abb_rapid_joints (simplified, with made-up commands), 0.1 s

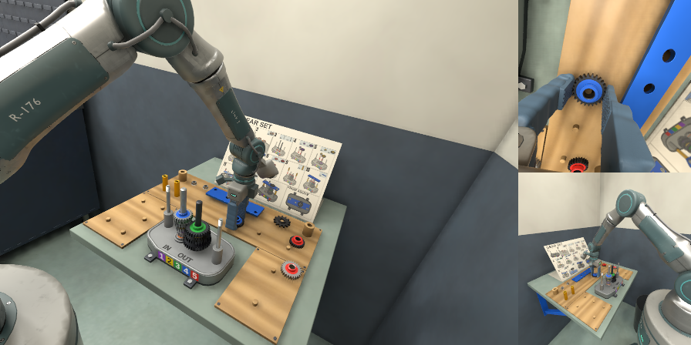R joints 36 45 95 3 35 70, 527 -349 12, 8 -2 -100, 95 -31 8, 48. Torso joints 198. Base. Camera -104 -390 503, 89 0 -45, 8 -98 16
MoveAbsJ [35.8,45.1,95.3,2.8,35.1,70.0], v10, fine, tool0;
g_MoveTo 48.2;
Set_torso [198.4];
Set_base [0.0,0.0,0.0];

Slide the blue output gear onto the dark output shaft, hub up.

MoveAbsJ [35.8,42.5,95.4,2.7,37.4,70.1], v150, fine, tool0;
g_MoveTo 36.9;
